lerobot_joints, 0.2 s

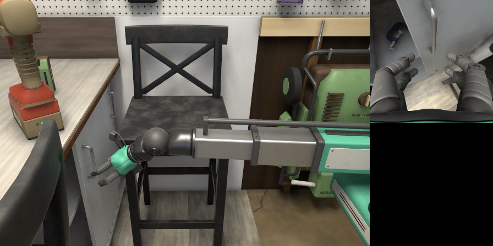R joints -85 130 130 -22 -44 120, 190 908 550, 32 70 -64, 91 -42 -1, 63, tips 19 -41 147, 18 39 147, -18 38 147, -18 -39 147. Torso joints 378. Camera -574 664 1137, 88 0 -48, 0 -100 0
{"j1.pos": -85.3, "j2.pos": 129.7, "j3.pos": 129.7, "j4.pos": -22.2, "j5.pos": -43.9, "j6.pos": 119.9, "grip.pos": 50, "thumb_x.pos": 18.6, "thumb_y.pos": -40.5, "thumb_z.pos": 146.5, "index_x.pos": 18.4, "index_y.pos": 38.6, "index_z.pos": 147.0, "middle_x.pos": -18.4, "middle_y.pos": 38.4, "middle_z.pos": 146.6, "ring_x.pos": -18.4, "ring_y.pos": -38.6, "ring_z.pos": 146.8, "t1.pos": 377.9}

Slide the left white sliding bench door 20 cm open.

{"j1.pos": -86.7, "j2.pos": 114.1, "j3.pos": 114.1, "j4.pos": -23.5, "j5.pos": -44.5, "j6.pos": 121.8, "grip.pos": 49, "thumb_x.pos": 18.5, "thumb_y.pos": -38.8, "thumb_z.pos": 146.4, "index_x.pos": 18.4, "index_y.pos": 38.4, "index_z.pos": 146.9, "middle_x.pos": -18.4, "middle_y.pos": 38.7, "middle_z.pos": 146.6, "ring_x.pos": -18.4, "ring_y.pos": -38.5, "ring_z.pos": 146.7, "t1.pos": 377.9}
